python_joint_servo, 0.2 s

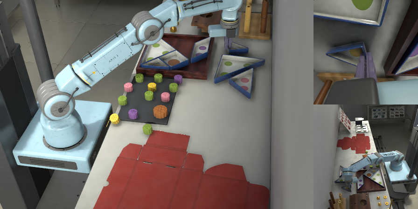R joints -36 58 -7 34 -28 108 72, 631 384 25, 0 0 -100, -97 -26 0, 2. Torso joints 290. Camera 694 -1077 942, -19 75 -64, 98 20 -6
arm.servo_j([-0.627, 1.010, -0.127, 0.586, -0.495, 1.883, 1.264])
arm.gripper.move(0.002)
torso.move(0.290)

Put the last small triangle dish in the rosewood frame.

arm.servo_j([-0.627, 1.006, -0.128, 0.584, -0.497, 1.889, 1.260])
arm.gripper.move(0.000)
